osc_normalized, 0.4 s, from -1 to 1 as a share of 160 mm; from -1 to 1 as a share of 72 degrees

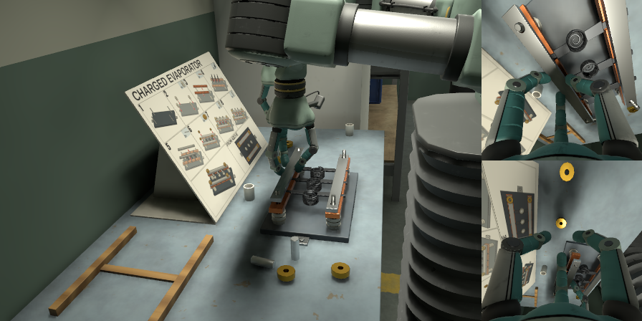R 499 -233 965, 0 0 -100, -95 32 0, 40, tips 0 -28 147, 25 14 147, -24 14 147. L 442 -54 926, 2 0 -100, -100 1 -2, 29, tips 0 15 147, 21 -16 147, -22 -15 147. Base. Camera 272 738 1289, 31 -87 -39, -95 -30 -8

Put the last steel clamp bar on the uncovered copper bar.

[0.000, 0.000, 0.000, 0.000, 0.000, 0.000, 0.44, 0.000, 0.000, 0.000, 0.000, 0.000, 0.000, 0.000, 0.000, 0.000, -0.003, 0.003, -0.050, 0.000, 0.000, 0.000, 0.80, 0.000, 0.000, 0.000, 0.000, 0.000, 0.000, 0.000, 0.000, 0.000, 0.000, 0.000, 0.000]
